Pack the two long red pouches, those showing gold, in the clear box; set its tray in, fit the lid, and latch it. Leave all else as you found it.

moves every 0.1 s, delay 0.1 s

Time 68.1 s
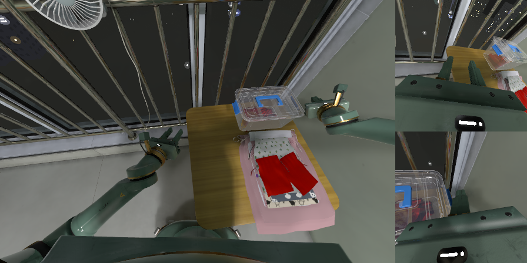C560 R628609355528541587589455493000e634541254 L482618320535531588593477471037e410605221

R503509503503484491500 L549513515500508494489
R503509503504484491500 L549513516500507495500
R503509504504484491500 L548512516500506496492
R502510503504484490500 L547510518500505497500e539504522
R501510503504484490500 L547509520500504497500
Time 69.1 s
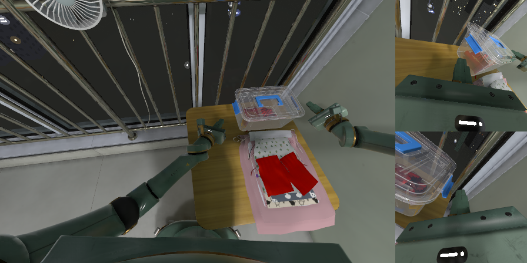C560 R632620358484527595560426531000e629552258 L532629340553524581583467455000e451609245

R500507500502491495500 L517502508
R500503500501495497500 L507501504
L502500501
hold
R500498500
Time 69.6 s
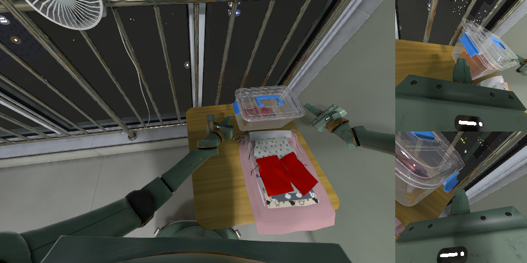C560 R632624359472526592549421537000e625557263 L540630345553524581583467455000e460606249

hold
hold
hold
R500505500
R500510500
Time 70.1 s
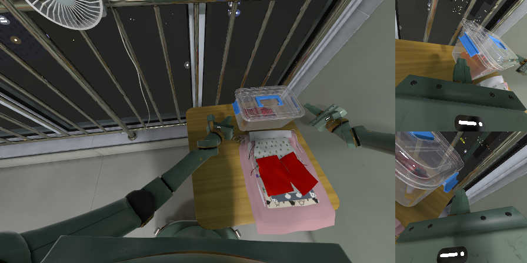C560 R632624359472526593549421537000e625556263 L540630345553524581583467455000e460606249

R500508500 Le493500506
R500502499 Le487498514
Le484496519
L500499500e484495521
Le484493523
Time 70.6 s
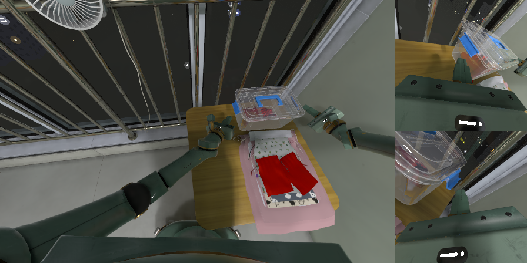C560 R632626359472525593549421537000e624559264 L540630344553524581583467456000e456605254

Le485491525
R500502500 L499500502e489489523
R500513500500501500500 L501505507e499491516
R497522500 L505508512
R493524501 L510511517500501499500
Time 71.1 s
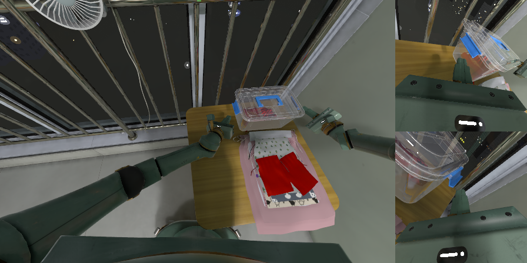C560 R632630359473526593549421536000e622562265 L541631347553524581583467455000e451600265

R488518503 L514510519
R484508504 L518505515
R482500504 L520500510
R484495503 L518497505
R489494501 L513495503
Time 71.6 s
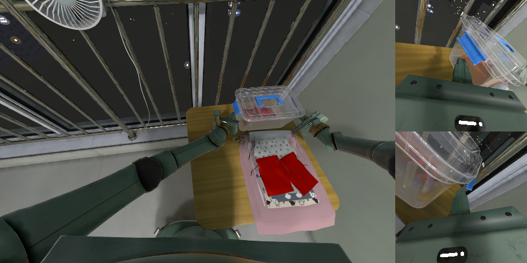C560 R624636361473526593549421536000e617568267 L549634354554523581583467454000e465594269

R495492500 L506493502
R500491499 L499491500
R506491500 L494492499
R510491501 L491493499
R511490501 L491493499
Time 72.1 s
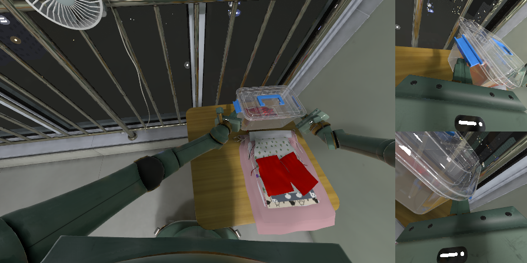C560 R624633361473526593549421536000e620564266 L550631355554524581583467455000e466593270

R509489500 L491492498
R506488500 L493491498
R504487499 L495490499
R501487499 L498489500
R498488499 L500489500
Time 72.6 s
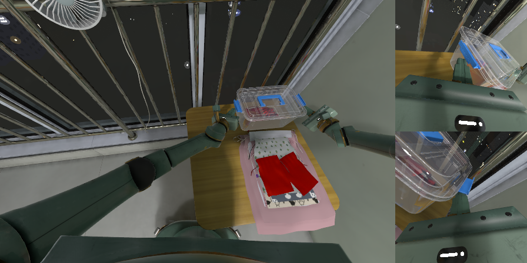C560 R628627361473526593549421536000e623560265 L546627354554524581583467455000e459595270

R496491499 L502491500
R495493499 L504492500
R495495500 L505493499
R496497500 L504495500
R498500499 L502498500
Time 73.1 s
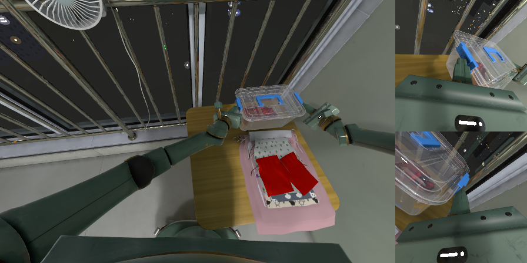C560 R626624361473526593549421536000e626556263 L548623355554524581583467455000e459595271

R498502499 L502499500
hold
hold
R504499501 L495499496
R510498501 L488498492
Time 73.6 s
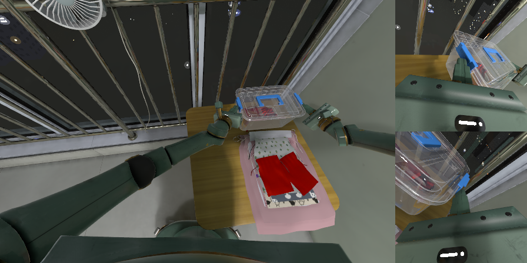C560 R626624361473526593549421536000e625556263 L548623355554524581583467455000e459594271

R515493492 L482496484
R514489480 L480492475
R512482469 L482486466
R507479462500500500519 L485482459500500500517
R504479461 L487481458
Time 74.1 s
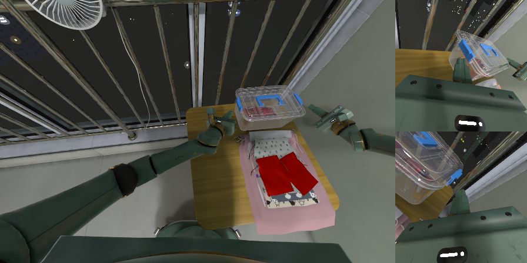C560 R633619352473526593549421536000e630552257 L539619342554524581583466455000e446600266

R501481464500499500540 L488482462500500500532
R499484470500499500528 L489484469
R498485475500499500535 L491485474501500500530
R498486478 L492486476
R499487479501500500515 L492486477500500500515
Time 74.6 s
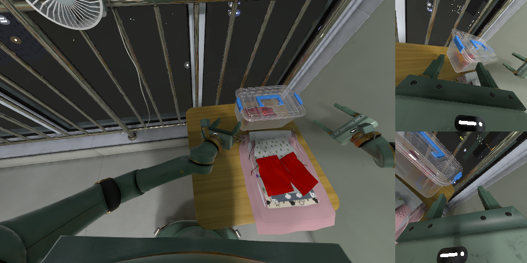C560 R633610336473526593549421537075e638542238 L533610324554524581583467455076e436605257

R499489482 L493489481
R499492487 L495492487
R499496493 L497496493
hold
hold
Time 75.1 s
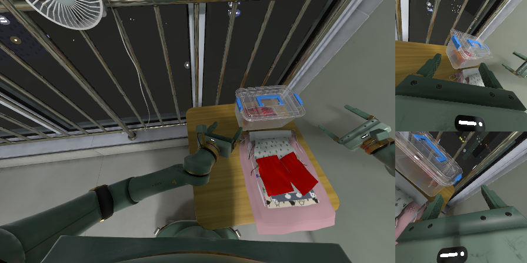C560 R633606329473526593549420536090e640539229 L530606317554524581583467455090e432607252

hold
L500499500
hold
hold
hold
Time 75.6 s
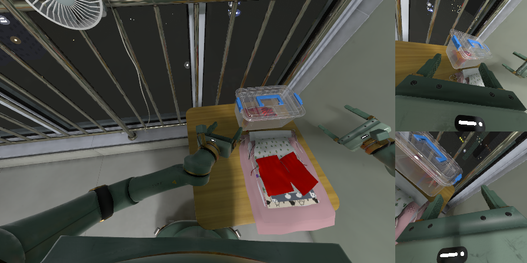C560 R633606329473526593549421536090e640539229 L530606317554524581583467455090e432607252

hold
hold
hold
hold
hold
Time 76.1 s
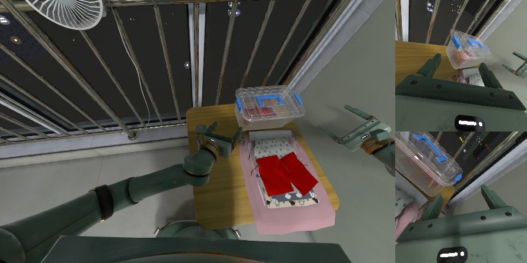C560 R633606329473526593549421536090e640539229 L530606317554524581583467455090e432607252

done
